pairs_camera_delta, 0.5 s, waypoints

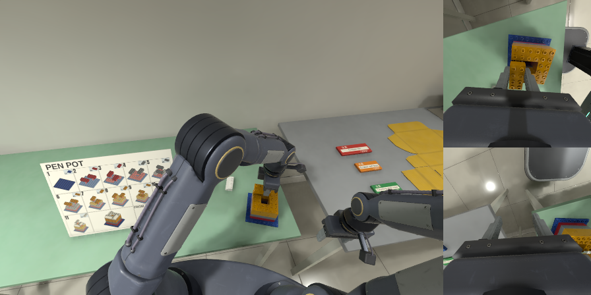R 353 290 606, 0 67 74, -100 -4 4, 66. L 172 158 726, 0 67 74, -17 73 -66, 30. Base. Camera 758, 0 -67 -74

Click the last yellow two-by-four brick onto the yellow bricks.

R: position x=+0 y=+0 z=+0 | L: position x=-8 y=+2 z=+7 rotation rx=-1.6 ry=+6.2 rz=-6.4 grip=-30 | base forward=+0 left=+0 turn_left=+0.0
